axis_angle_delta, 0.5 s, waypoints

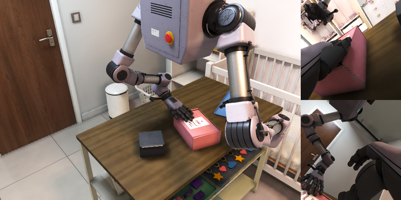R 172 -147 1006, 1 87 -50, 1 50 87, 59, tips 15 10 124, 24 84 125, 5 85 125, -11 40 66, -27 38 60. L 112 123 834, 1 -32 -95, -10 94 -32, 31, tips 55 -104 74, 30 -144 96, 5 -155 100, -20 -145 98, -44 -122 85. Base. Camera -632 -725 1656, 48 71 -52, 82 -57 -3

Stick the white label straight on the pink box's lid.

right position: 0.0 -0.1 0.0; gripper: 6.0; thumb: 0.0 0.0 0.0; index: 0.0 0.0 0.0; middle: 0.0 0.0 0.0; ring: 0.0 0.0 0.0; little: 0.0 0.0 0.0
left position: -0.5 -2.1 0.3; rotation: 0.92 0.36 -0.19 1.0; gripper: 2.9; thumb: 0.0 0.0 0.0; index: 0.0 0.2 0.2; middle: 0.0 0.2 0.2; ring: 0.0 0.2 0.1; little: -0.1 0.0 0.0
base: 0.0 0.0 0.0
